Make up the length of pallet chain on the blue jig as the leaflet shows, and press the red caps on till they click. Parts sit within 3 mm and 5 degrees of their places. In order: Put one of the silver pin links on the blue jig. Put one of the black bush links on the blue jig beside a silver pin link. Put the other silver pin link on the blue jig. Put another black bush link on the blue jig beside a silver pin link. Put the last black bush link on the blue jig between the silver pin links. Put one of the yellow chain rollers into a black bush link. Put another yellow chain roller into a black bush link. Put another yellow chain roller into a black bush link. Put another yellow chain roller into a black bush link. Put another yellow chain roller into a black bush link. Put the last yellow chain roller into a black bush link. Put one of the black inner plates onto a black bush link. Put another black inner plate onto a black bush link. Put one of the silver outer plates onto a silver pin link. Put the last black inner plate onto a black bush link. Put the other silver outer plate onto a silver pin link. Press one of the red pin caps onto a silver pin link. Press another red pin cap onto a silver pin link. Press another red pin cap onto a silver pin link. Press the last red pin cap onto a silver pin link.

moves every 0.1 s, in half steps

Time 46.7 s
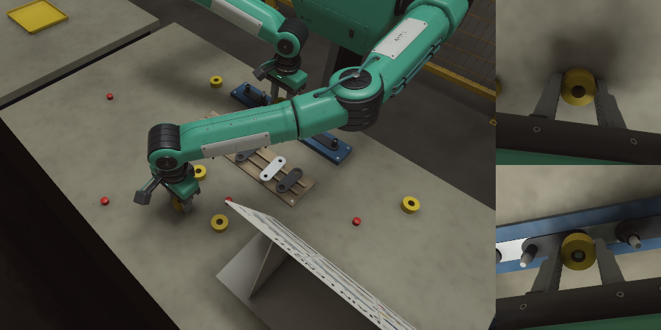C553 R527677437500600500427500568039e449592477 L463686360500600501426500568038e553614378

R500510502
R500520502
R502524502
R502520502500500500510
R502510502
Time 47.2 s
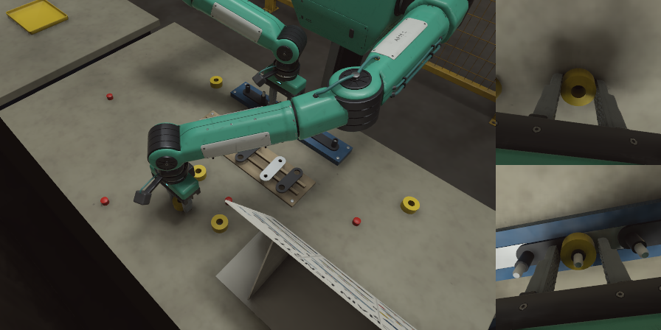C553 R527682437500600500427500568049e449595476 L463686360500600501426500568038e553614378

hold
hold
L502494502
L502476502
R502494500 L502452502
R502478502 L504422502
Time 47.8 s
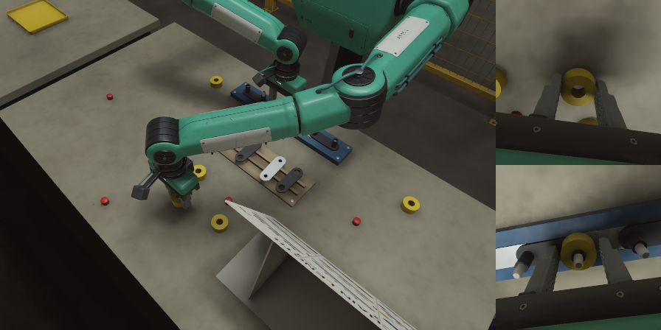C553 R527682437500600500427500568049e449595476 L462682360500600501426499568038e553612377

R500458502e495470510 L511402507
R488432501e488452525 L536410532
R470420500500500500510 L566438558
R436430498 L587462574e580466446
R406454498 L594482580e577474455
